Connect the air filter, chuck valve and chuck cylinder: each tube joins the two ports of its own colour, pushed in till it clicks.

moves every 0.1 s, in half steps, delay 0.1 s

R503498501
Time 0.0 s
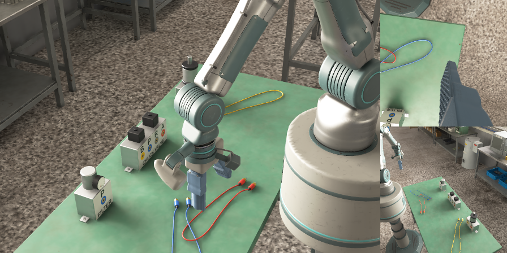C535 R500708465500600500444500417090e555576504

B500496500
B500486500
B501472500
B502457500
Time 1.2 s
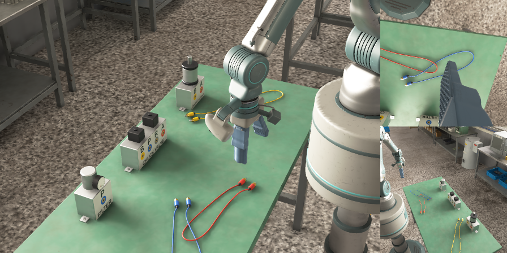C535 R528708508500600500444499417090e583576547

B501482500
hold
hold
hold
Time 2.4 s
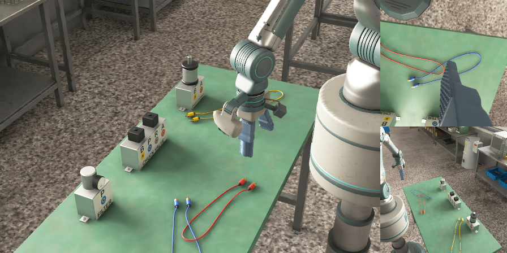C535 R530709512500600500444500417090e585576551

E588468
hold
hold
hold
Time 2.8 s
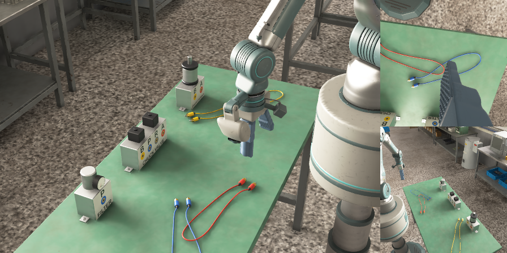C535 R530708512500600500444500417090e585576551

hold
hold
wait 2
R498494508500500500460
R492492517498502501460
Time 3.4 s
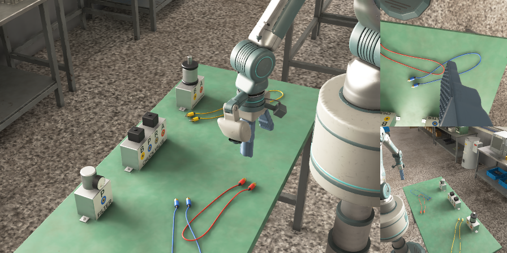C535 R530708512500600500444500417090e585576551

R478484535497510502460
R466478550493520505460
R453470565491534509460
R446468577489544511477
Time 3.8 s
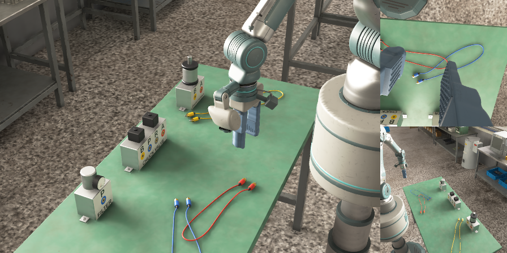C535 R523705521497600496434495425032e586574557

R442466583489552515500
R439464586490552516500
R439464584492552516500
R440464585493552517500
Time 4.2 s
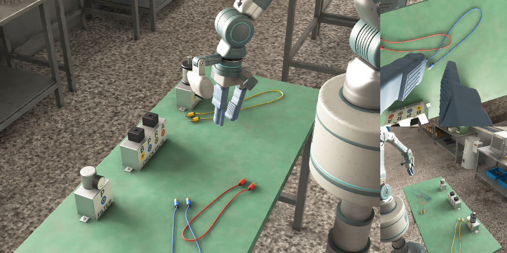C535 R511698538485598491413482453023e588571567

R439464585494552519500
R440464585496550518500
R447468577499538515500
R458474563501524511500
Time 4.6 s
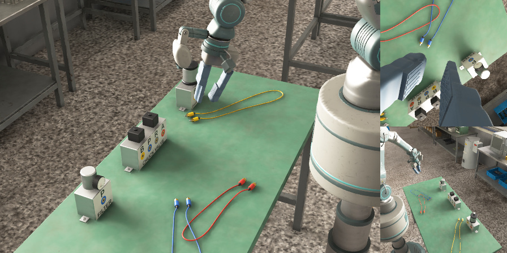C535 R499692554472596494406471484023e590570572

R471480543501512506500
R483486528502504502500
R494492513
hold
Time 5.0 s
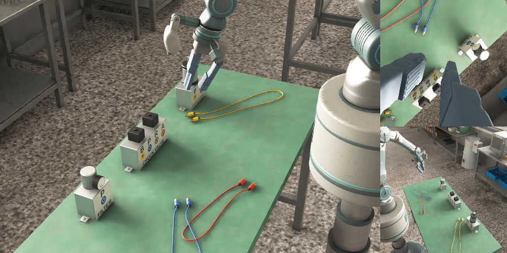C535 R494689561469595496406469489023e589570574

hold
hold
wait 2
R506496501
R508494501
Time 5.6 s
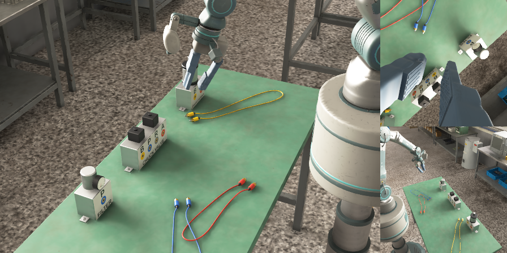C535 R494689561469595496406469489023e589570574

hold
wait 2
R502498500
R502500500
R504506501e498510500
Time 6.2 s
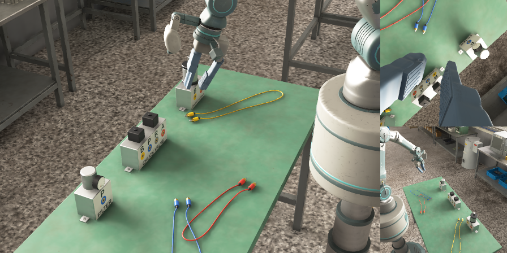C535 R494689561469595496406469489023e590570574

R504514501e498518500
R504522501e498526500
R504526501e498532500
R504534501e498540500
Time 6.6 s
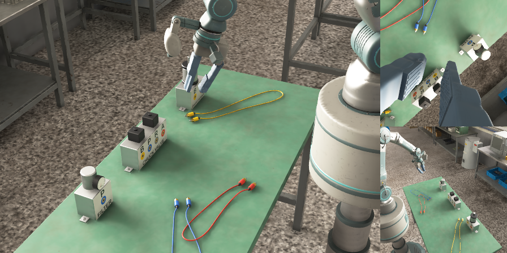C535 R494693561469595496406469489023e589575574

R504542501e498546500
R504548501e494548499
R504554501e490548498
R504550501e492546499
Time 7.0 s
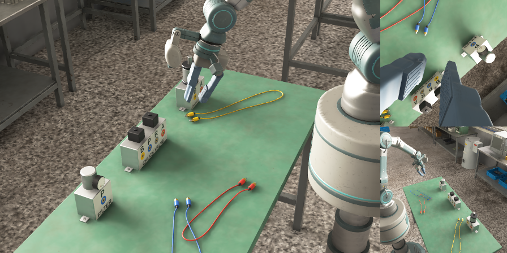C535 R494702561469595496406469489023e589584574

R504544501e496546499
R502538500e500546500
R504542501e498548500
R504544501e496548499
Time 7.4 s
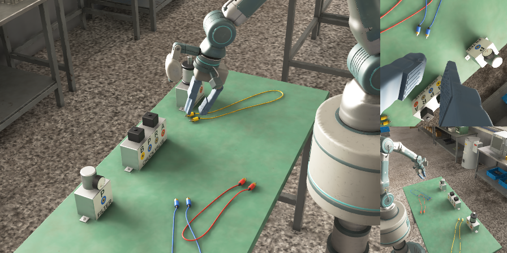C535 R494711561469595496406469489023e589593574

R504542501e498546500
R502542500e498546500
R502544500e496548499
R504542501e498548500
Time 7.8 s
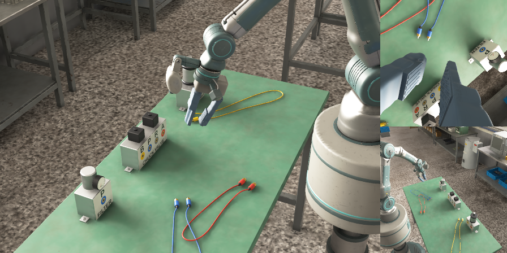C535 R494721561469595496406469489023e589602574

R504542501e498546500
R504542501e498546500
R502542500e498546500
R502544500e498548500
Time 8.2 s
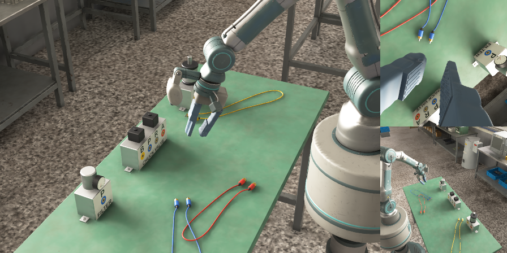C535 R494730561469595496406469489023e589611574

R504542501e498548500
R504546501e496548499
R502542500e498546500
R502542500e498546500
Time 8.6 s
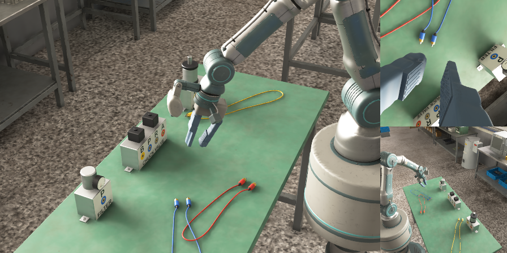C535 R494741561469595496406469489023e588620574

R502542500e498546500
R504542501e498546500
R504542501e498546500
R504542501e498546500
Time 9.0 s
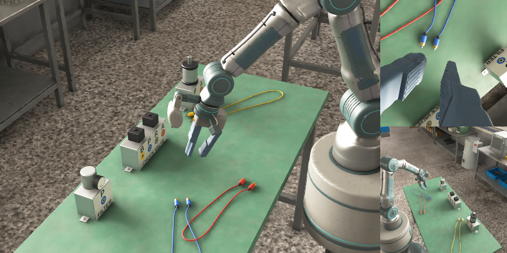C535 R494748561469595496406469489023e589629574

R504542501e498546500
R502542500e498546500
R502542500e498546500
R502544500e498546500
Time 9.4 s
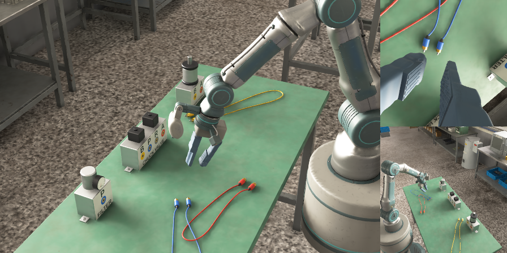C535 R494757561469595496406469489023e589638574

R504542503e498546500
R504540503e498546500
R502540500e498546500
R502542500e498546500
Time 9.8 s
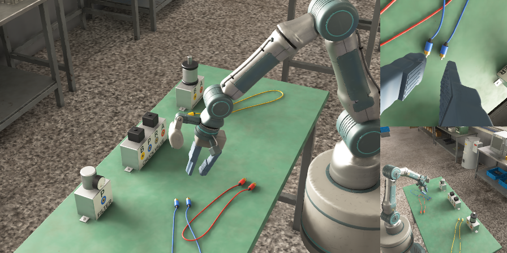C535 R494767561469595496406469489023e589647574

R502542500e498546500
R504544501e498546500
R504544501e498546500
R502544500e498546500
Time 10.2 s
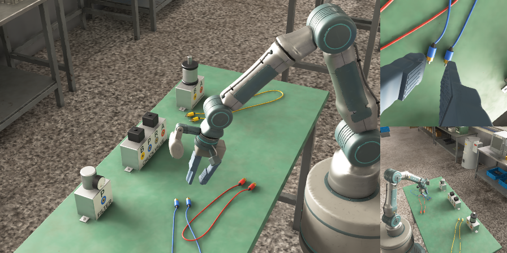C535 R494775561469595496406469489023e589656574

R502538500e500546500
R502532500e504544501
R502524500e506538501
R502518500e502528500
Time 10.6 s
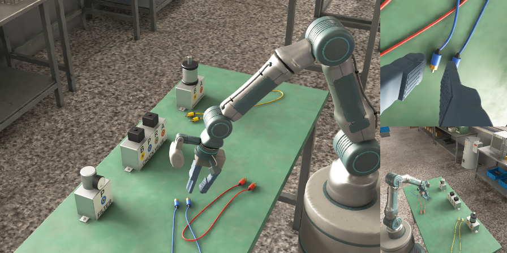C535 R494783561469595496406469489023e590665574

R502510500e498516500
hold
hold
hold
